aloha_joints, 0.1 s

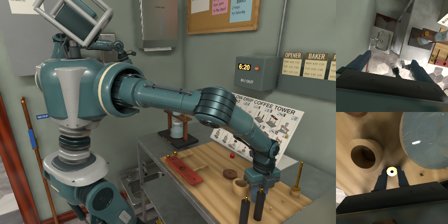R joints 59 94 -98 80 -79 51 -68, 273 -632 24, 1 0 -100, 77 -64 1, 26. L joints 136 46 -130 97 -60 66 -164, 511 226 348, 24 -19 -95, -40 -91 8, 110. Torso joints 440. Base. Camera -385 -722 566, 76 56 -33, 59 -81 -2
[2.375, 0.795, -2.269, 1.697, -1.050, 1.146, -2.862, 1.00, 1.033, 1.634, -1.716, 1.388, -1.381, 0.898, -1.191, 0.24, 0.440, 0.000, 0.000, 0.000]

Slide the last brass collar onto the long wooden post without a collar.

[2.376, 0.797, -2.270, 1.699, -1.051, 1.145, -2.862, 1.00, 1.046, 1.661, -1.690, 1.417, -1.398, 0.934, -1.181, 0.14, 0.441, 0.000, 0.000, 0.000]
